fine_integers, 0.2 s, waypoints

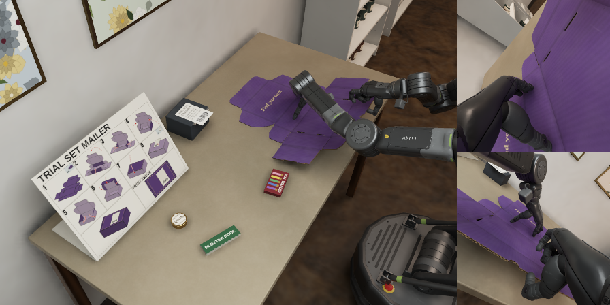R 428 -27 93, 29 0 -96, 96 2 29, 28, tips 16 17 106, 16 77 108, 6 43 74, -10 40 66, -21 39 60. L 642 -3 14, 17 1 -98, -18 98 -2, 96, tips 14 13 122, 21 -105 124, 4 -108 125, -13 -107 122, -28 -104 102. Base. Camera 170 1196 1089, 38 -57 -73, -83 -55 0
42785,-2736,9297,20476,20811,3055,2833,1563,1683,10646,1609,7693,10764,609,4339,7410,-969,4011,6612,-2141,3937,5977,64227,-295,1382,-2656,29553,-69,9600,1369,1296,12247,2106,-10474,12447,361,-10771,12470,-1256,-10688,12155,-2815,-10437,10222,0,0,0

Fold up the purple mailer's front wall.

44843,-2768,12179,20213,20415,3610,2462,1668,1962,10454,1562,7677,10780,610,4341,7420,-971,4010,6622,-2122,3939,5985,63999,-176,205,-2635,29687,-150,8877,1931,423,12559,2188,-10750,12326,464,-10918,12512,-1257,-10691,12154,-2816,-10436,10223,0,0,4
